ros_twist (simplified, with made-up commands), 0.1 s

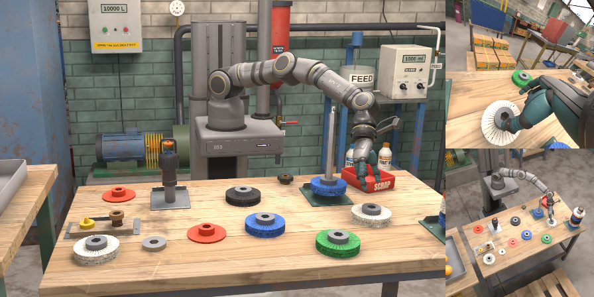R 644 292 99, 29 25 -93, 65 -76 0, 42, tips 12 2 105, 13 77 105, 5 36 62. Base. Camera 1749 -235 559, -95 13 -30, 13 99 0

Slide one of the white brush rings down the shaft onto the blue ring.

twist: {linear: {x: 0.006, y: 0.005, z: -0.022}, angular: {x: 0.00, y: 0.00, z: 0.00}}
gripper: {position: 0.042}
thumb: {thumb_x: 0.000, thumb_y: 0.000, thumb_z: 0.000}
index: {index_x: 0.000, index_y: 0.000, index_z: 0.000}
middle: {middle_x: 0.000, middle_y: 0.000, middle_z: 0.000}
cmd_vel: {linear: {x: 0.000, y: 0.000}, angular: {z: 0.00}}
